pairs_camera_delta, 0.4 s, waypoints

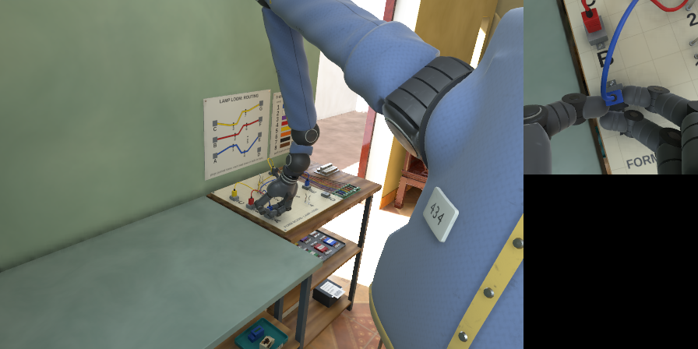R 27 139 1310, -34 69 64, 88 -1 48, 0, tips 0 -13 160, 15 20 160, -15 -1 156. Base. Camera 684, 5 -92 -40

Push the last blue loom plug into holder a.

position x=-1 y=+2 z=+0 rotation rx=-0.3 ry=+0.0 rz=+0.1 thumb thumb_x=+0 thumb_y=+14 thumb_z=-9 index index_x=+0 index_y=-20 index_z=-11 middle middle_x=+0 middle_y=-3 middle_z=-2 | base forward=+0 left=+0 turn_left=+0.0
